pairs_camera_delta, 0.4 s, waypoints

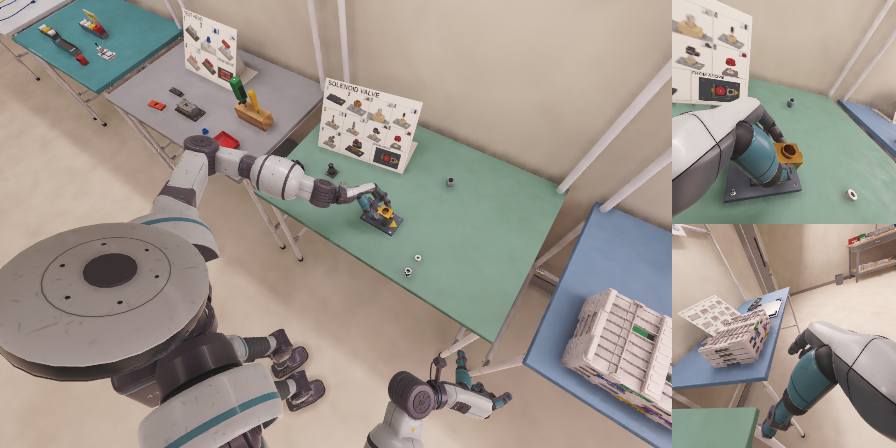R 397 409 868, 60 -18 78, 69 60 -40, 85, tips 21 -14 152, 21 129 153, 8 55 93. L 179 -50 1221, 69 66 29, -56 75 -36, 19, tips 21 -31 153, 23 -85 154, 9 -56 79. Base. Camera 1996, -9 -48 -87

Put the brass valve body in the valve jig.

R: position x=+0 y=+0 z=+0 rotation rx=+0.0 ry=+0.1 rz=+0.1 grip=-1 thumb thumb_x=+0 thumb_y=+0 thumb_z=+0 index index_x=+0 index_y=+0 index_z=+0 middle middle_x=+0 middle_y=+0 middle_z=+0 | L: position x=-13 y=-3 z=+26 rotation rx=+0.1 ry=+0.5 rz=+1.2 grip=-15 thumb thumb_x=+6 thumb_y=-26 thumb_z=-7 index index_x=+4 index_y=+25 index_z=-7 middle middle_x=+0 middle_y=+0 middle_z=+0 | base forward=+0 left=+0 turn_left=+0.0
